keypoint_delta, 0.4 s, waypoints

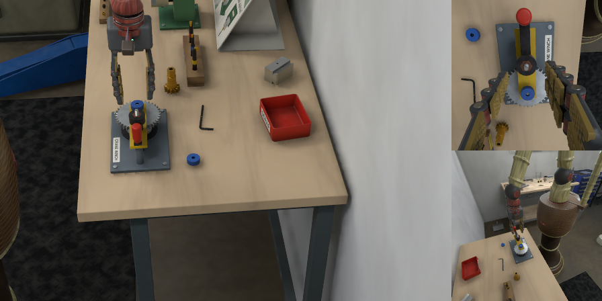R -194 1001 1337, -1 100 -1, -99 -1 -10, 51. Camera 1181, 1 66 75, 100 -1 0

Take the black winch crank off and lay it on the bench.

R501562499
